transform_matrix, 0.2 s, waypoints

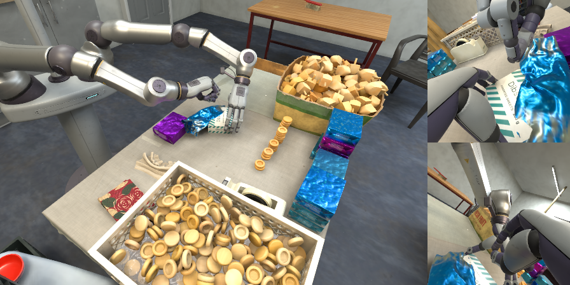R 558 441 127, 17 60 -79, 13 78 62, 0, tips 18 45 134, 23 58 134, 6 34 90, -11 28 76. L 602 489 28, -8 -15 -99, -75 66 -4, 106, tips 17 19 131, 29 -124 132, 5 -121 134, -18 -118 133. Camera 1157 -66 657, -54 46 -70, 62 78 4
right matrix: -0.978 0.128 0.167 0.558 0.203 0.777 0.596 0.441 -0.053 0.617 -0.785 0.127; gripper: 0.000; thumb: 0.018 0.045 0.134; index: 0.023 0.058 0.134; middle: 0.006 0.034 0.090; ring: -0.011 0.028 0.076
left matrix: -0.662 -0.746 -0.077 0.602 -0.731 0.665 -0.152 0.489 0.165 -0.044 -0.985 0.028; gripper: 0.106; thumb: 0.017 0.019 0.131; index: 0.029 -0.124 0.132; middle: 0.005 -0.121 0.134; ring: -0.018 -0.118 0.133

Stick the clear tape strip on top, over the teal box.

right matrix: -0.981 0.043 0.190 0.559 0.151 0.785 0.600 0.438 -0.123 0.618 -0.777 0.127; thumb: 0.017 0.045 0.135; index: 0.023 0.059 0.135; middle: 0.005 0.033 0.084; ring: -0.011 0.028 0.071
left matrix: -0.662 -0.745 -0.073 0.602 -0.734 0.666 -0.135 0.489 0.149 -0.035 -0.988 0.028; thumb: 0.016 0.013 0.133; index: 0.033 -0.112 0.136; middle: 0.001 -0.118 0.135
